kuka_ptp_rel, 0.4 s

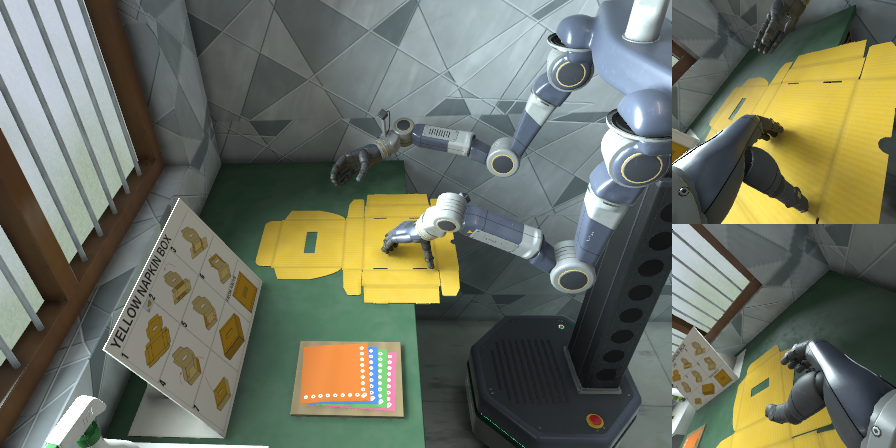R joints 13 27 6 66 64 -56 18, 649 -178 896, 30 93 -23, 92 -34 -21, 65, tips 15 7 125, 21 87 126, 4 88 125, -12 88 121, -27 88 110. L joints -9 14 0 97 21 -80 -29, 476 66 817, -3 -4 -100, -76 64 -1, 96, tips 15 12 123, 21 -106 124, 4 -106 125, -13 -107 122, -28 -104 102. Torso joints 573. Base. Camera 560 1091 1730, 8 -78 -62, -100 -6 -6

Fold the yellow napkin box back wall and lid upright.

R: PTP_REL {A1 -1.24, A2 -1.00, A3 1.29, A4 -1.61, A5 5.16, A6 1.90, A7 -2.64}
R: GRIP(65.9)
L: PTP_REL {A1 -0.29, A2 -4.98, A3 -0.34, A4 3.10, A5 -0.32, A6 7.65, A7 -2.88}
